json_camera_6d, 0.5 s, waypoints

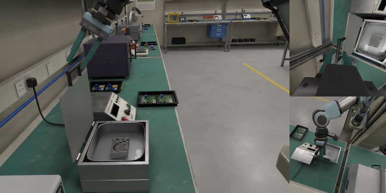R -200 -102 625, -53 82 19, 84 49 21, 32. Camera 1395, -3 -91 -40
{"arm": {"position": [-0.200, -0.102, 0.625], "rotation": [-0.084, -0.273, 0.958, 0.842, 0.495, 0.215], "gripper": 0.032}}

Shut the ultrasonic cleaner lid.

{"arm": {"position": [-0.212, -0.084, 0.629], "rotation": [-0.084, -0.275, 0.958, 0.840, 0.497, 0.216], "gripper": 0.032}}
